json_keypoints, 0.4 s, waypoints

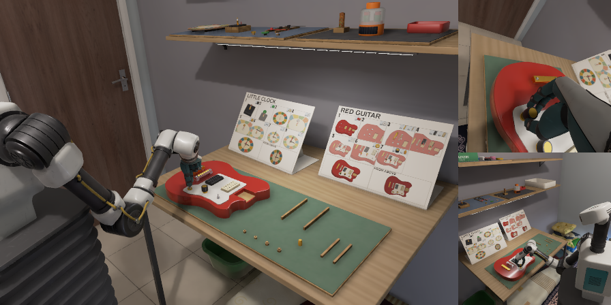R 552 -174 871, 0 1 -100, 85 53 1, 15, tips 15 29 124, 23 61 126, 5 59 125, -10 43 56, -22 42 51. Base. Camera -417 -850 1504, 81 42 -41, 42 -90 -8
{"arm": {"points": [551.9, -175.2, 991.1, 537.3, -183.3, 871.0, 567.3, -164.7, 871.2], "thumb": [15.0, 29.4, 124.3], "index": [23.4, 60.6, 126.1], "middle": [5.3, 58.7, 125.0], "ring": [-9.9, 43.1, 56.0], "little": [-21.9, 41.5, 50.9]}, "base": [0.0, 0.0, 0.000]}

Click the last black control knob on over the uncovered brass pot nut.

{"arm": {"points": [549.8, -175.2, 993.0, 542.3, -180.0, 872.9, 560.2, -169.0, 873.2], "thumb": [17.0, 47.4, 119.1], "index": [22.1, 49.3, 122.6], "middle": [5.8, 51.7, 122.0], "ring": [-10.1, 43.0, 55.8], "little": [-21.1, 40.8, 51.6]}, "base": [-0.2, 0.1, 0.000]}
